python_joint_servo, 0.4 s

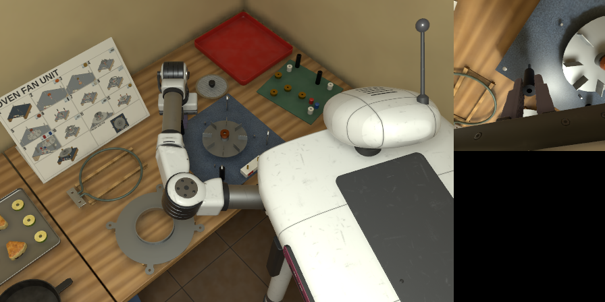R joints -86 103 83 103 76 93 -1, 653 268 152, 0 0 -100, -30 -95 0, 17. Torso joints 642. Base. Camera -236 426 1311, 53 -18 -83, -32 -95 0
arm.servo_j([-1.500, 1.790, 1.456, 1.794, 1.330, 1.627, -0.010])
arm.gripper.move(0.017)
torso.move(0.642)
base.move(0.000, 0.000, 0.000)

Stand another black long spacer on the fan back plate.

arm.servo_j([-1.502, 1.748, 1.511, 1.821, 1.383, 1.580, -0.021])
arm.gripper.move(0.000)
